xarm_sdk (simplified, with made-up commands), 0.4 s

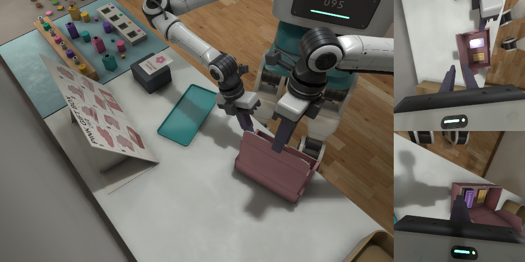R 395 -112 78, 12 43 -90, 23 87 44, 0. L 521 -18 280, 16 -5 -99, -95 26 -17, 25. Base. Camera 932 -30 910, -49 -25 -84, -39 92 -5
right.set_servo_cartesian([395.4, -111.9, 78.2, 153.8, 0.3, 165.0])
right.set_gripper_position(0)
left.set_servo_cartesian([521.4, -18.1, 280.4, -170.3, 0.0, -105.5])
left.set_gripper_position(169)
base.move(0.0, 0.0, 0.0)

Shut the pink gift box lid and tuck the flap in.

right.set_servo_cartesian([394.0, -113.0, 69.3, 155.0, 0.1, 164.7])
right.set_gripper_position(2)
left.set_servo_cartesian([522.3, -18.8, 276.1, -169.9, -0.3, -105.0])
base.move(-0.1, 0.0, 0.0)
